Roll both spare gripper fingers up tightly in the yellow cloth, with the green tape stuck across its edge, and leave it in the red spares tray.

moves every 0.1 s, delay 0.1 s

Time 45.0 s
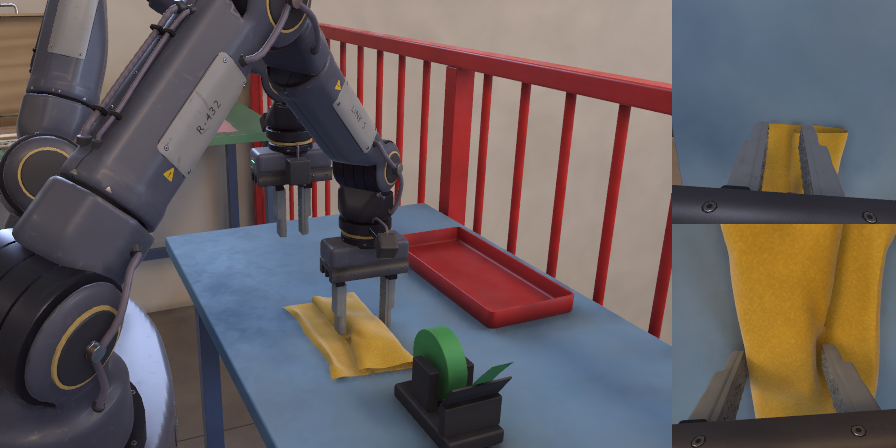C519 R509619469499600500406499465056e479507419 L483596499500600500594500535023e419492506

R491473482 L501505481
R486476469 L502506476
R481481459 L501507473
R480486458 L501507473
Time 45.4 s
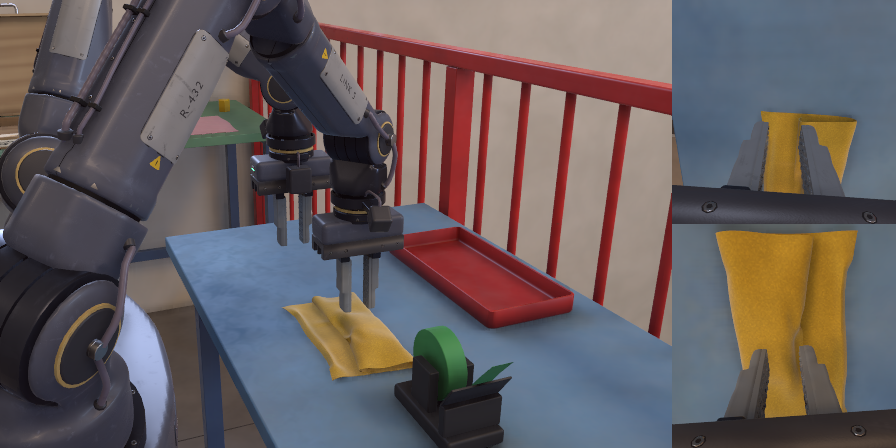C519 R506608462500600500406500465023e474499410 L483598493500600500594500535023e422492506

R482488462 L502508473
R487491472 L502507476e515504500
R491494481 L501506480
R495497490 L500503488
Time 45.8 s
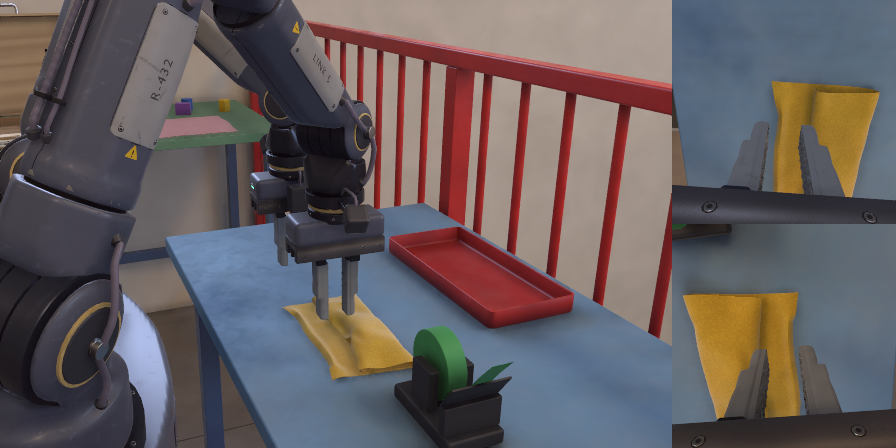C519 R499603447501600500406501465023e469491398 L484602483500600500594500535023e428493505

hold
hold
R499499500
R499501500 L500501500
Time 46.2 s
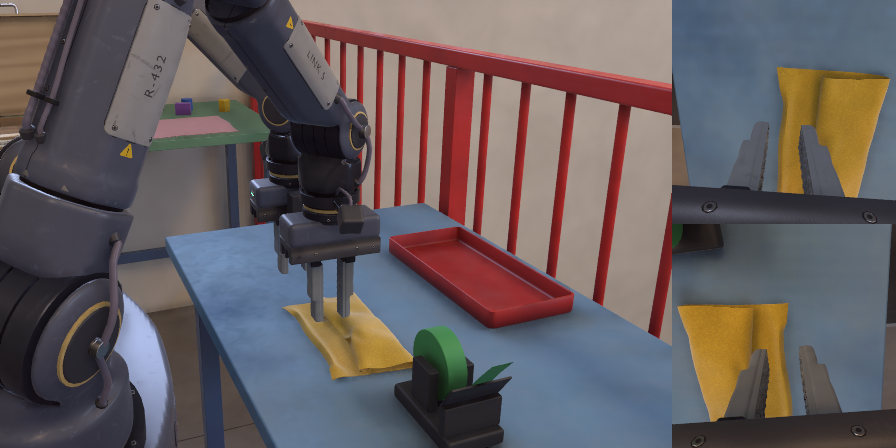C519 R498603445500600500406500465023e469490396 L485602480500600500594500535023e429494504

R500509503 L502509497
R501519507 L504519495
R502526510 L506527494
R502529510 L507529494
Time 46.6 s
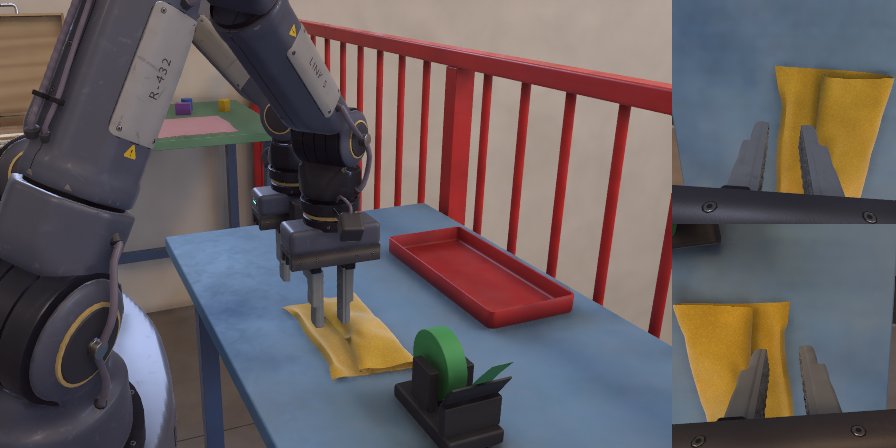C519 R498607446500600500406500465023e470492399 L486606479500600500594500535023e433495505

R501525507 L505525494
R500520504501500500500e506510516 L502520496
R500516501 L500516498
R499514499 L499514499
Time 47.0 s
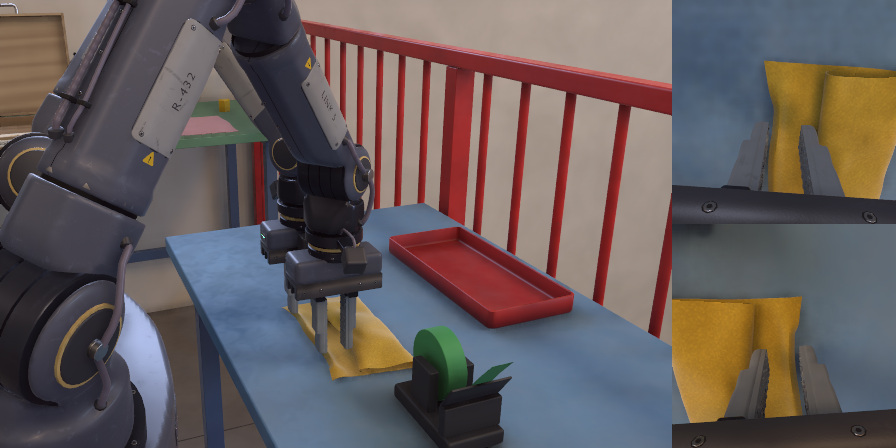C519 R499617450500600500406500465023e474497408 L488617477500600500594500535023e444500504

R499508499 L499508499
hold
R499500499500500500477 L499501500500500500477
hold
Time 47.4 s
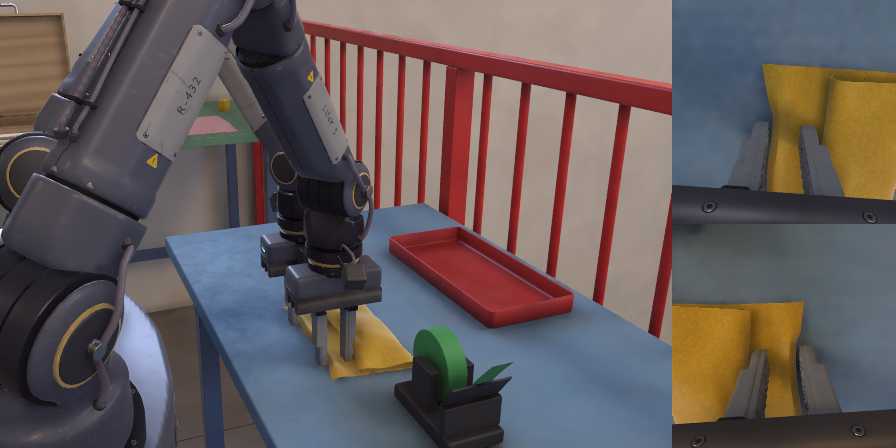C519 R499621450500600500406500465023e475499410 L488621477500600500594500535023e446502504

hold
hold
R499500499
hold
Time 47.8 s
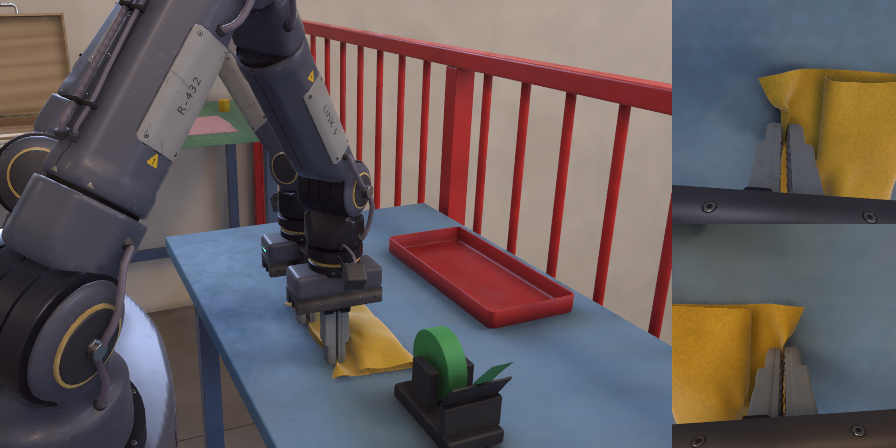C519 R499621450500600500406500465002e475499410 L488621477501600500594500535002e446502504

hold
hold
R502493500499500504500 L502493501499500504500
R505485501497500508500 L505485502498500508500
R509483503496500511500 L509483502496500512500
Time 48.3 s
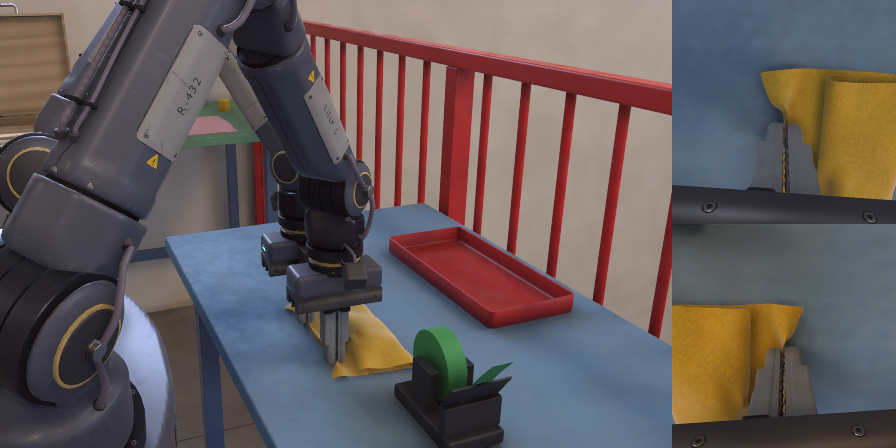C519 R499620450498600500406498465002e476499409 L488620477499600500594502535002e446502505

R510486503495500515500 L510485503494500515500
R510490504494500518500 L511488503493500518500
R510492504493500519500 L511490503493500520500
R511493503493500518500 L511493503493500519500
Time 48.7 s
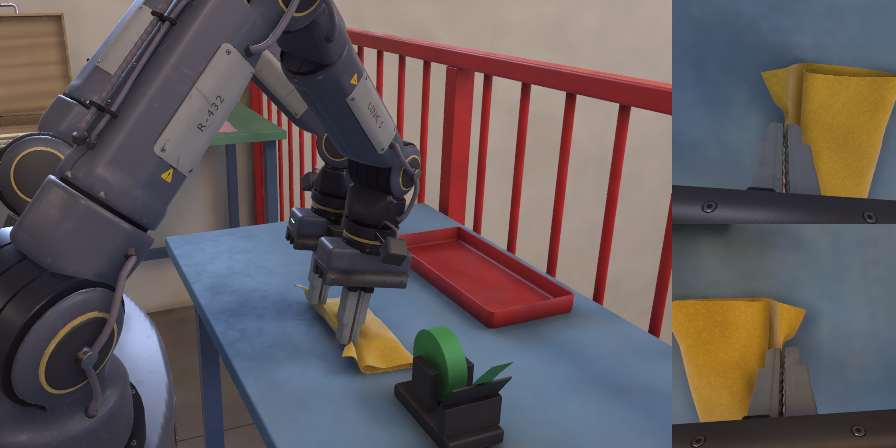C519 R503614451478597492409477466002e485504408 L493614479478597492591523534002e450507509

R511495503494500518500 L512495504493500518500
R510498503494500516500 L511498504494500516500
R511500503494500515500 L511501504495500515500
R511500504495500515500 L511502504496500514500
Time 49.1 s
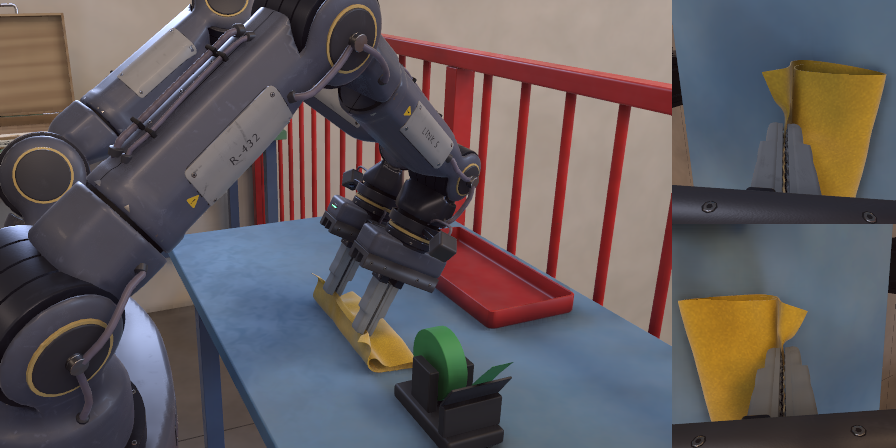C519 R508612453455587483418452469002e495516412 L498612481454587482582549530002e461519510

R511501504495500514500 L512501504496500513500
R510501503496500513500 L511501503496500512500
R508500502496500511500 L509501503496500511500
R505500500
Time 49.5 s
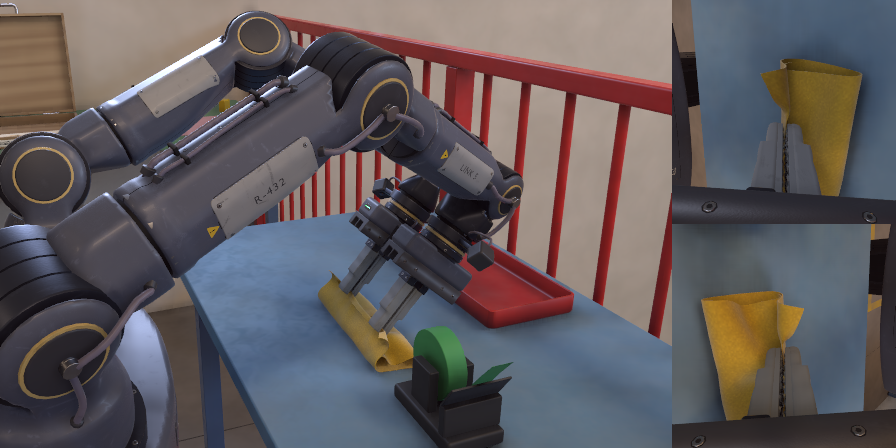C519 R513613455438575477430434474002e503531417 L503613483438575477570566526002e471532508

R500500500499500502500 L501500500499500502500
R498499499
hold
hold
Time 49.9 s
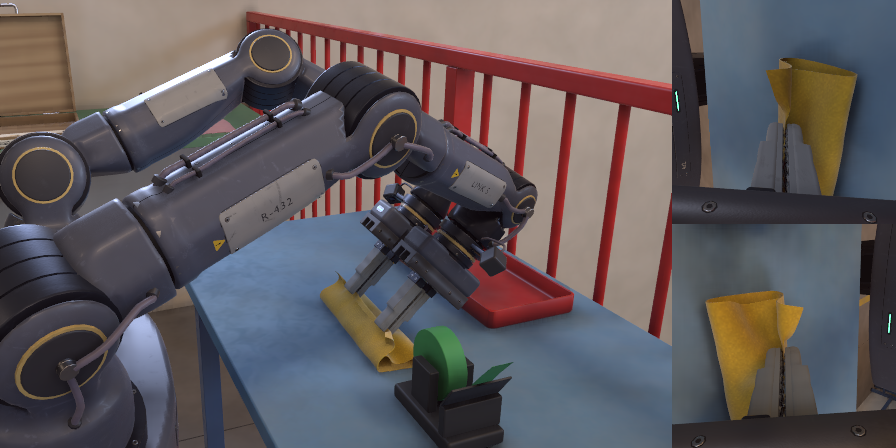C519 R514613455434571476434429475002e505536418 L505613483434571475566571524002e474536507

hold
R499499499500500500514 L499499499500500500514
R499499499500500500511 L499499499500500500511
hold
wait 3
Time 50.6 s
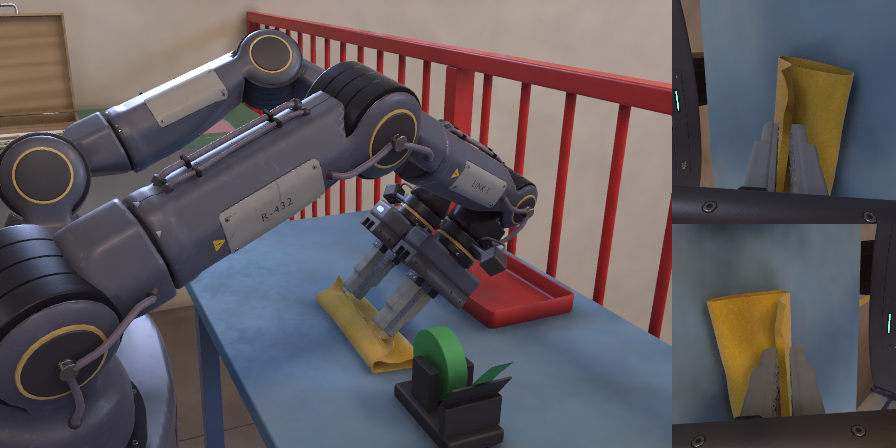C519 R514613455434571476434429475013e505536418 L505613483434571475566571524014e474536507

R500499500 L500498500
R505493502 L505493502
R511487503500500499532 L510487504
R514483503501500497500 L509484510502500496500
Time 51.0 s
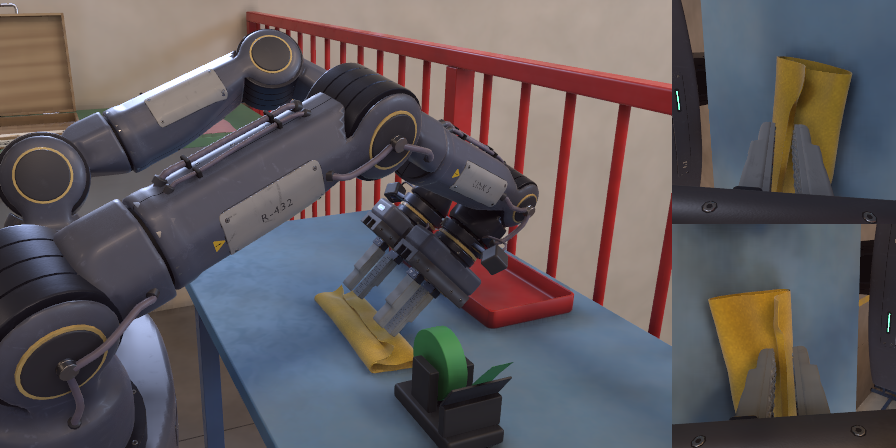C519 R515612456434571476434429475013e505537418 L506612484434571475566571524013e474536507

R514481503503500492500 L504482517504500490500
R514478502506500484500 L495482527507500482500
R515476500509500476500 L487482535509500476500
R515474500510500473500e473445483 L483482538510500473500
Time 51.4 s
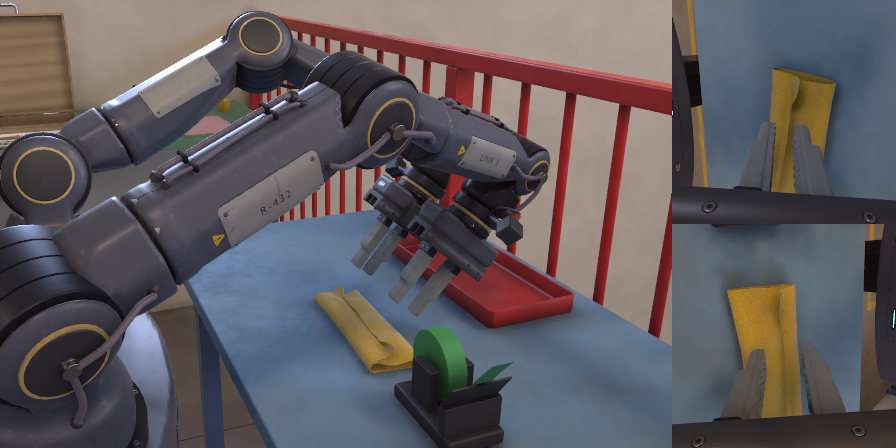C519 R522604457443579479426439472034e503531417 L508605491444581479575559528013e468527509

R516473500510500471500 L484481539510500472500
R516473500510500472500 L485481538510500473500
R516475499510500475500 L487482534509500476500
R513479499508500480500 L490485526507500481500
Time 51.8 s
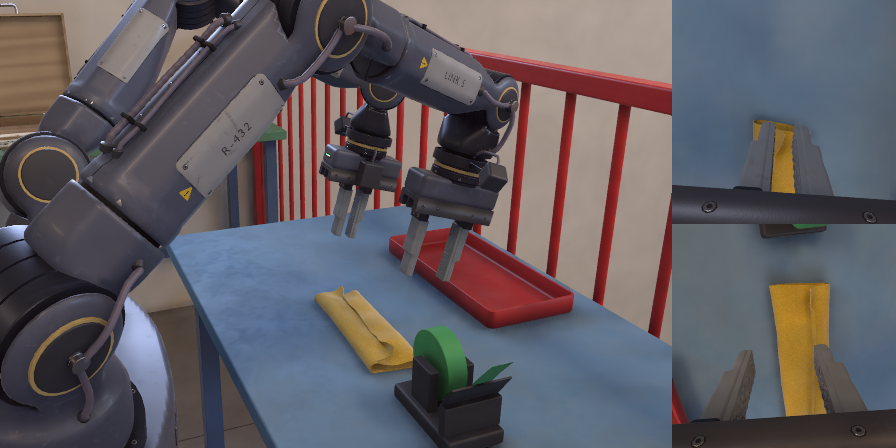C519 R528594458478597492409477466045e491509409 L501598507480598492592522534013e442506515

R508485500505500486500 L493490517505500487500
R504492500502500493500 L497495508
L499498503501500498500
hold
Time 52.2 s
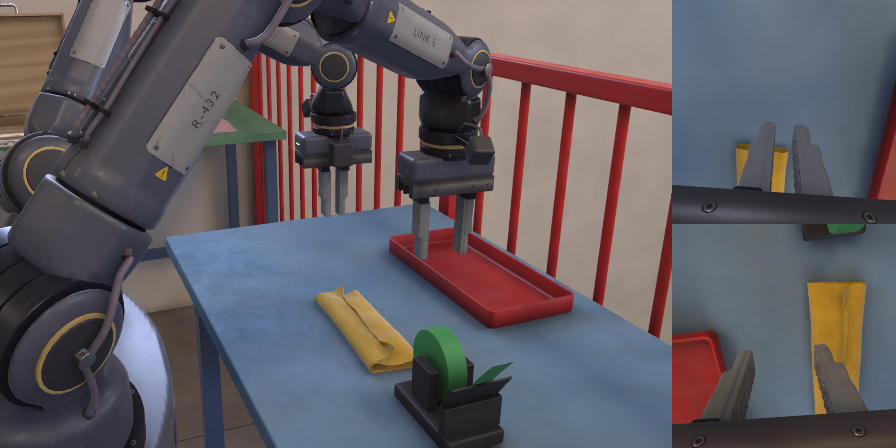C519 R532587458500600500406500465045e484500403 L498594516500600500594500535013e429499514

hold
hold
hold
B503503500
B512512501
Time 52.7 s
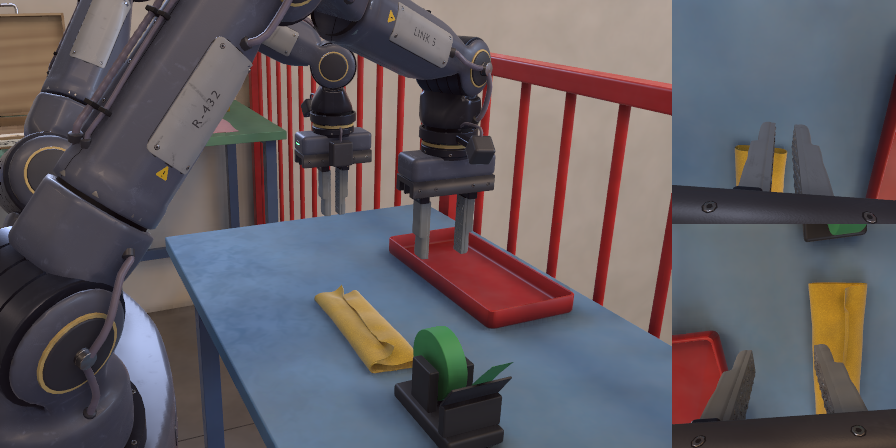C519 R533587458500600500406500465045e484500403 L498594516500600500594500535013e428499514

B523523502
B531530503
B533532503
R499499499500500499500 B528527502
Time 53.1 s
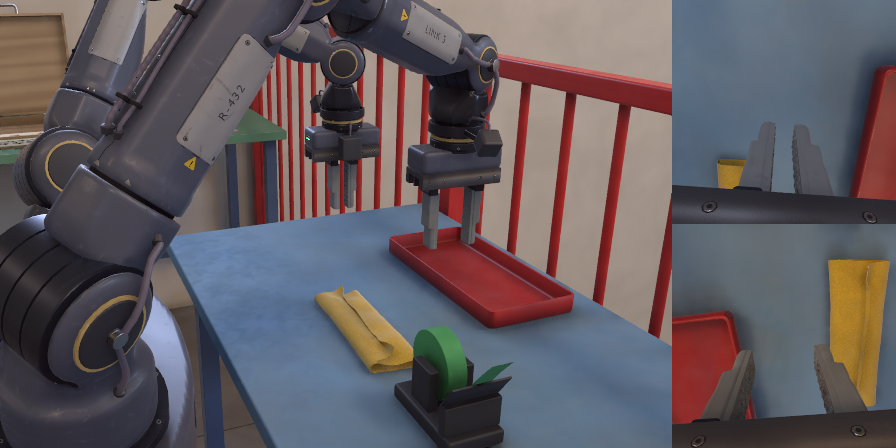C519 R536587466500600500406500465045e489501414 L502594524500600500594500535013e433499524

B516516501
hold
hold
R499499498
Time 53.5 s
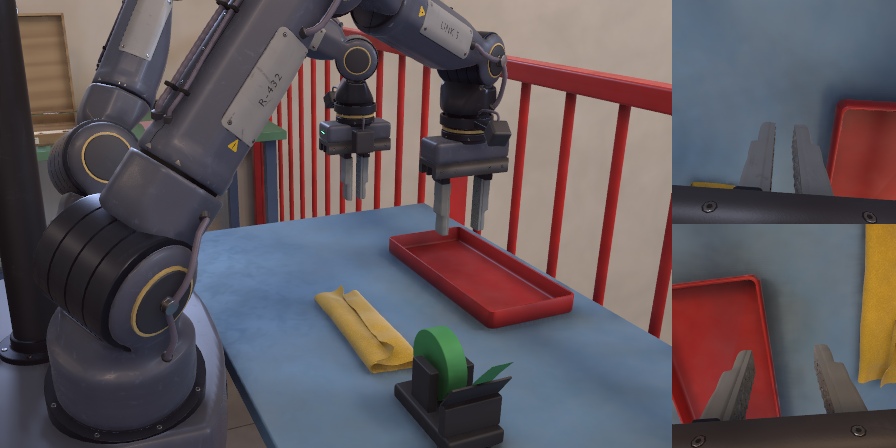C519 R542587480500600500407500464045e493500424 L507594537500600500593500536013e437499534

hold
hold
L499499499
hold
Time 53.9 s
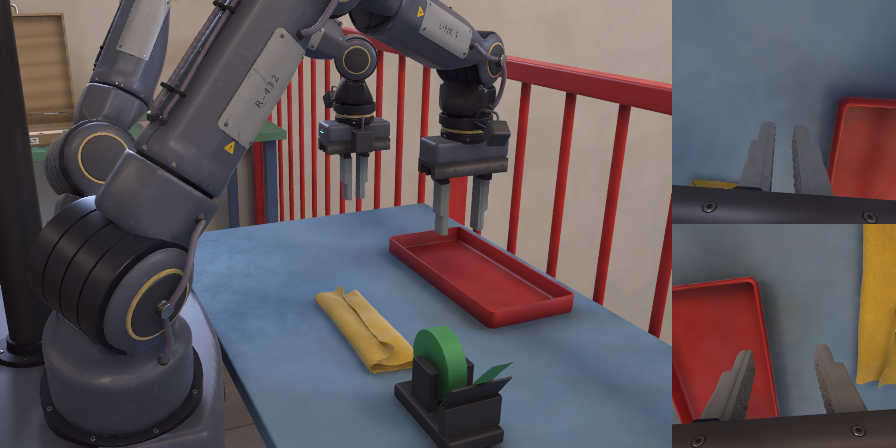C519 R542587479500600500407500464045e493500424 L507594537500600500593500536013e437499534

hold
hold
R498499491500504500500
R496498482500509500500
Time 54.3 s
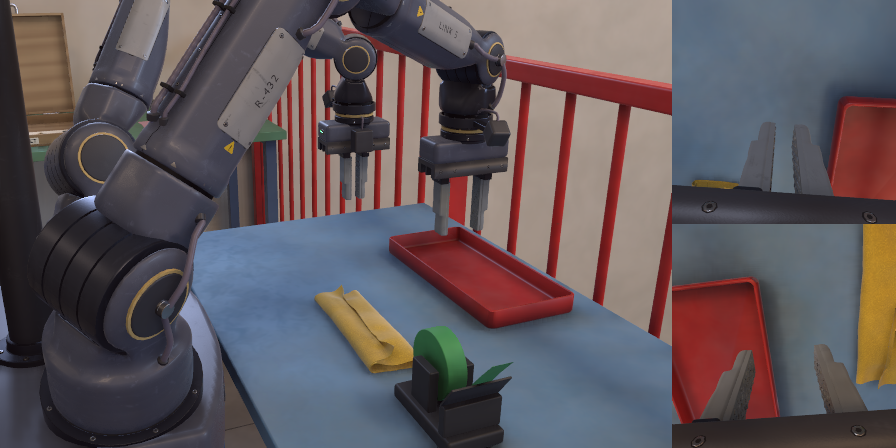C519 R542587479500600500407500464045e493500424 L506594537500600500593500536013e437499534

R494496470500515500500
R492496460500521500500
R491495449500526500500
R490495442500530500500
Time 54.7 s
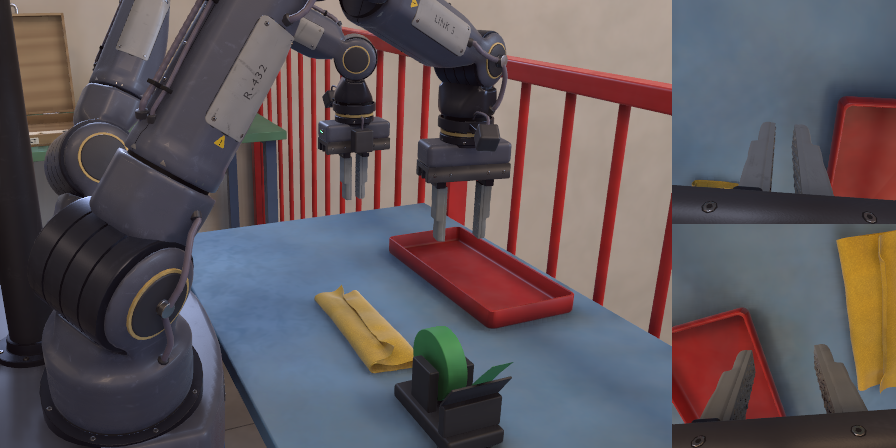C519 R540586468500600500401500484045e489495417 L506594537500600500593500536013e437499534

R489495440500531500500
R489495439500531500500
R489494440500531500500
R489494440500531501500
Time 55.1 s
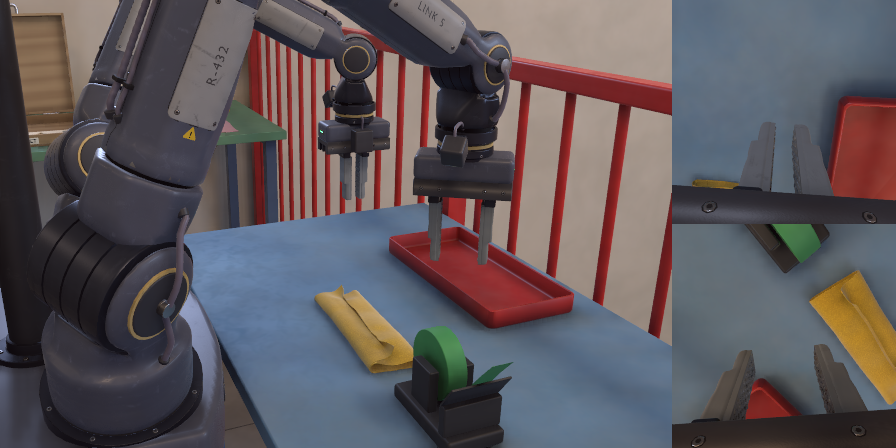C519 R536585444501600500404501528045e481488401 L506594537500600500593500536013e437499534

R489495440500531501500
R489495441499531501500
R489495441499531500500
R489495444499529500500
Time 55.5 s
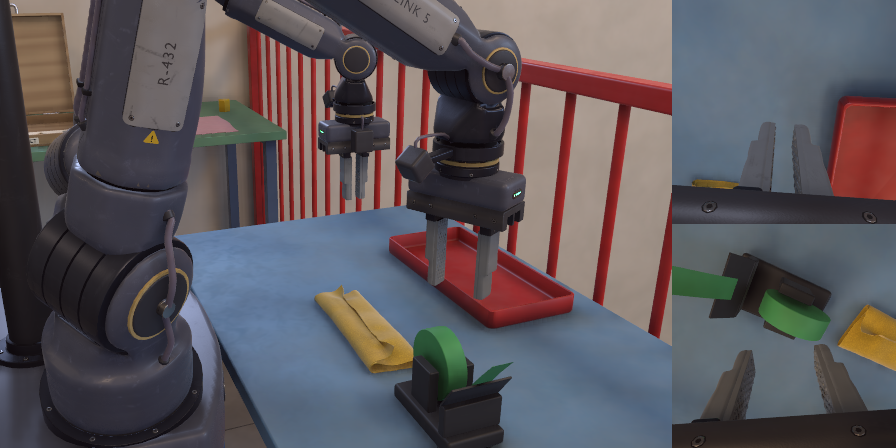C519 R532583419500600501426500567045e472485385 L507594537500600500593500536013e437499534

R491495451499525500500
R493496461500520501500
R495497474500514501500
R497498485499508500500
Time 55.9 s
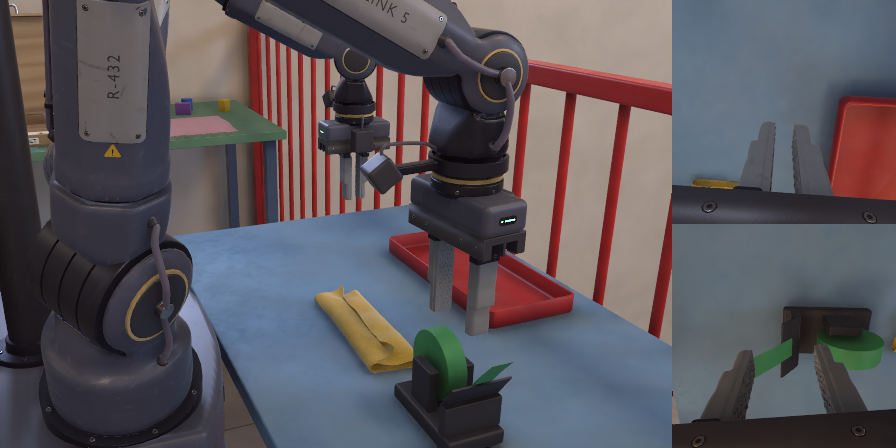C519 R528581399500600501455499589045e464485372 L506594536500600500593500536013e437499534

R498499493
R498499497500501500500
hold
hold
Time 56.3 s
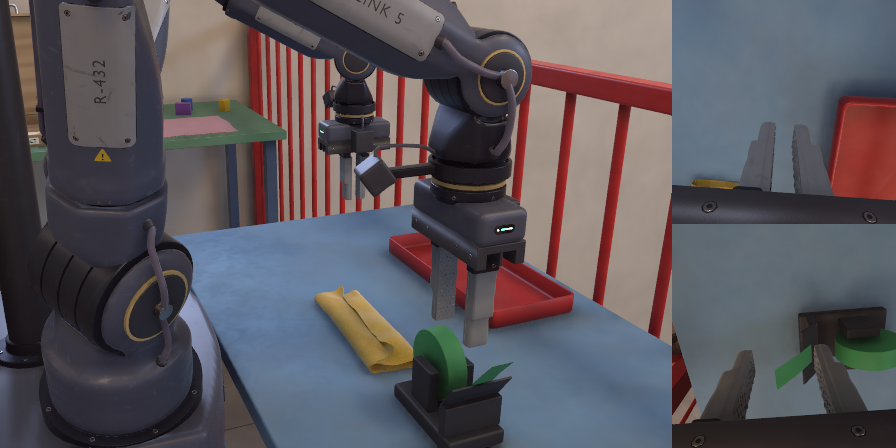C519 R527581395500600500462500593045e462486370 L507594536500600500593500536013e437499534

hold
hold
R500500501
hold
hold
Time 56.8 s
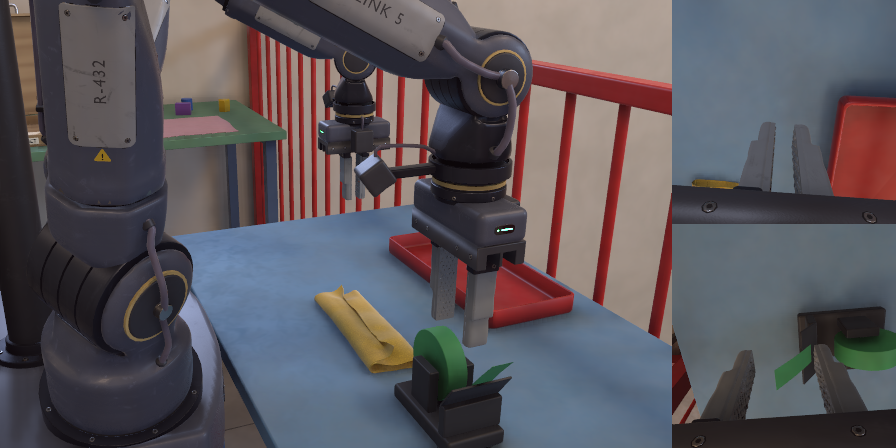C519 R528581395500600500462499593045e462486370 L507594536500600500593500536013e437499534

hold
R507504502
R515509506
R521513508499501500500e524498533
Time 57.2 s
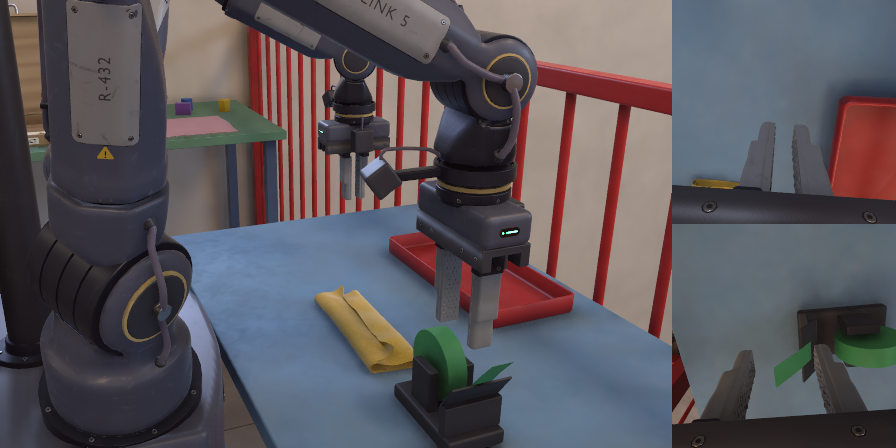C519 R530582395500600500462499593045e464486372 L506594536500600500593500536013e437499534

R522516509
R517516507500501499500
R511517504
R505517501
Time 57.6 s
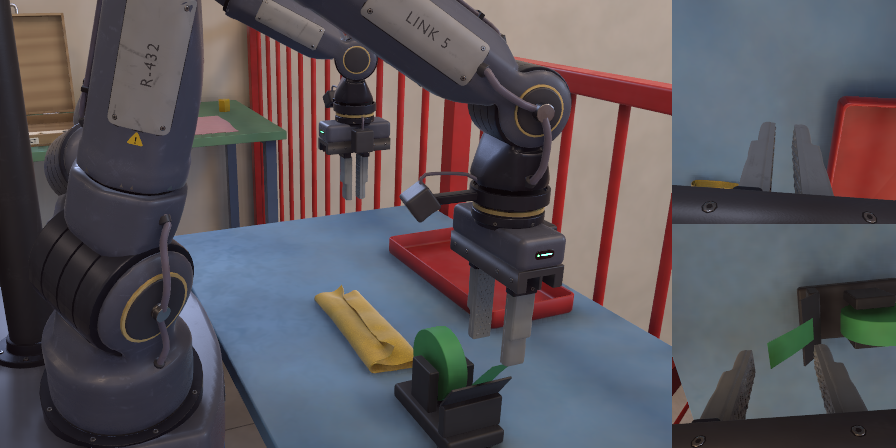C519 R538589399500600500463500593045e474486384 L507594537500600500593500536013e437499534

R501515500
R499509500
hold
hold
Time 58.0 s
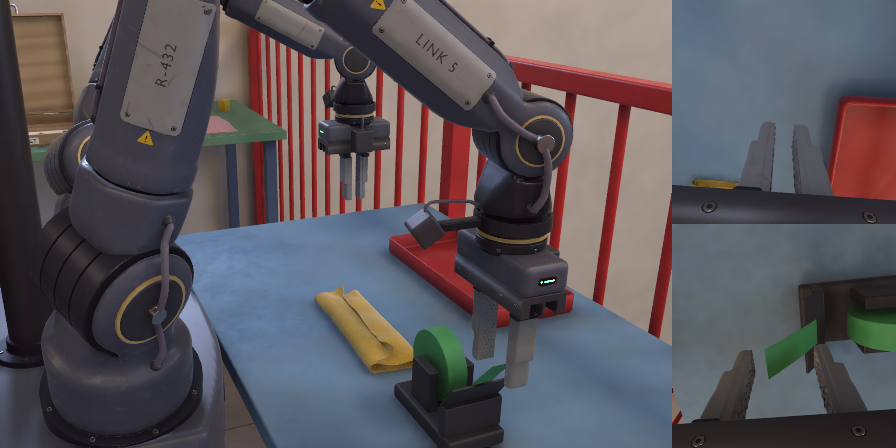C519 R539594399500600500463500593045e478487388 L507594536500600500593500536013e437499534

R499499499500500500460
R499499499500500500460
R499500500500500500460
hold
R499499500500500500470
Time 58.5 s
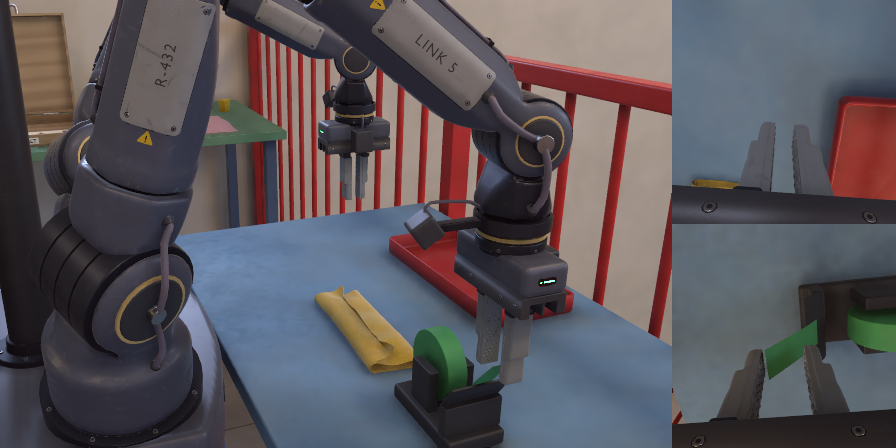C519 R539594399500600500463500593022e478487388 L507594536500600500593500536013e437499534

hold
hold
hold
hold
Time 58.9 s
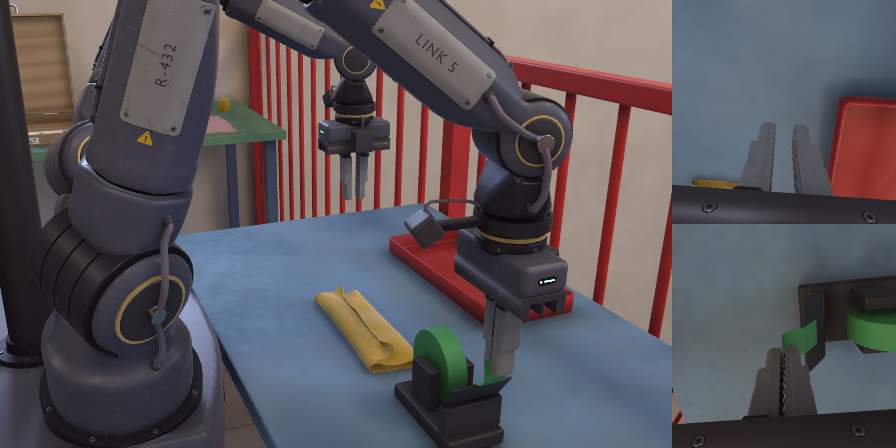C519 R539594399500600500463500593002e478487388 L507594536500600500593500536013e437499534

hold
R497496503
R496493507
R495490510
R495489510
R495486510
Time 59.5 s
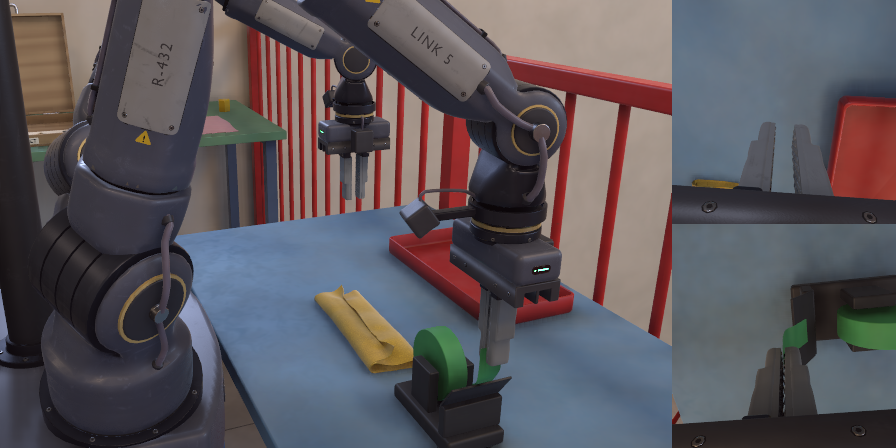C519 R538592402500600500463500593002e476486387 L507594536500600500593500536013e437499534

R495483510
R496481509
R495480509500499500500
R492479512500494500500
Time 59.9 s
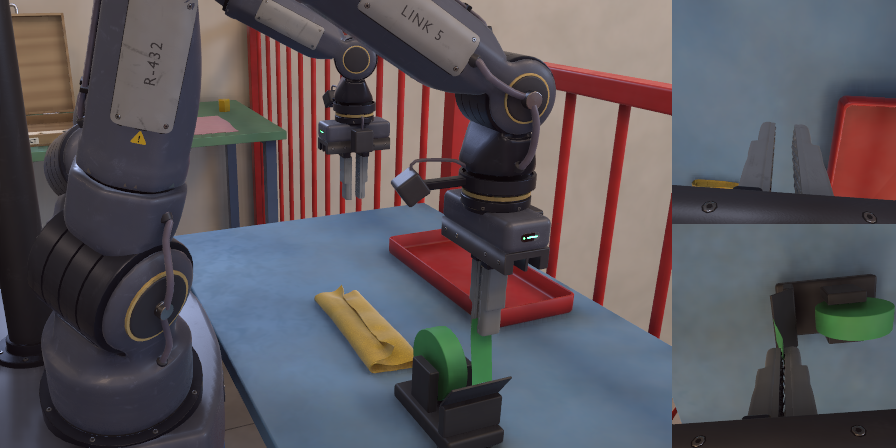C519 R536586406500600500463500593002e473485385 L507594536500600500593500536013e437499534

R488481516500487500500
R482488525500479500500
R476496532500472500500
R473499537500468500500
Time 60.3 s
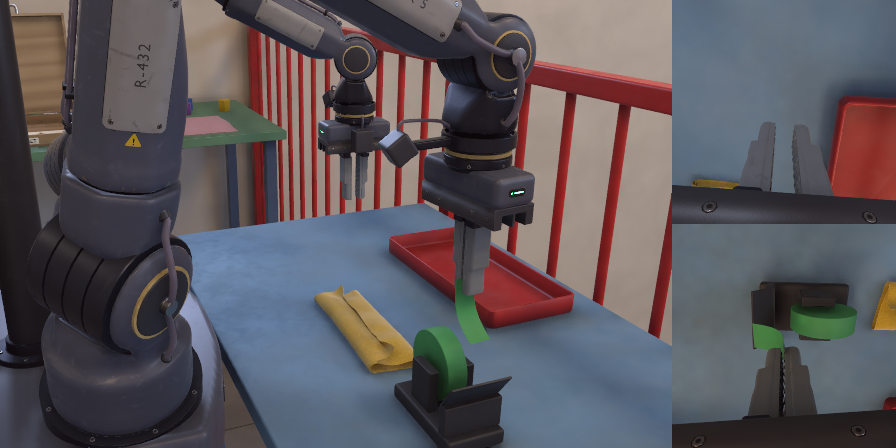C519 R532578413500600500448500585002e468485382 L507594536500600500593500536013e437499534

R472500538501468501500
R471500539501469501500
R470500541500469500500
R470499542500469500500
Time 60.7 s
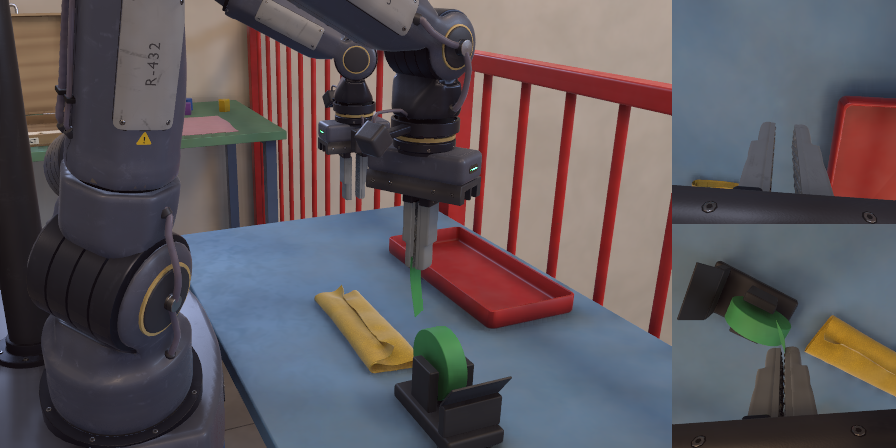C519 R520578429500600500415500553002e467484383 L507594537500600500593500536013e437499534

R470501542500469500500
R471505540501469500500e501499523
R473511537501470500500
R476519532501475500500
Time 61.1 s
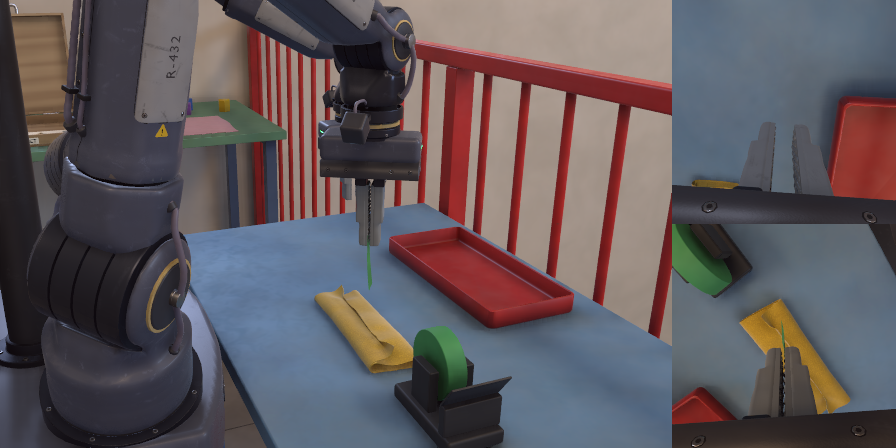C519 R508579447500600499401500510002e468484391 L507594537500600500593500536013e437499534

R480527527500480500500
R483532523500483500500
R485532520501485500500
R488527515501488500500
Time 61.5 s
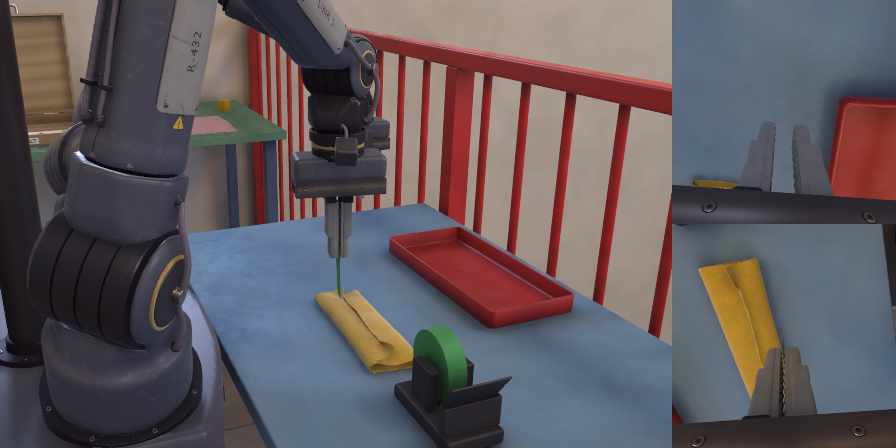C519 R499590459500600499402500478002e470485403 L507594537500600500593500536013e437499534

R491519510501491500500
R496510505
hold
R500500499500500500500
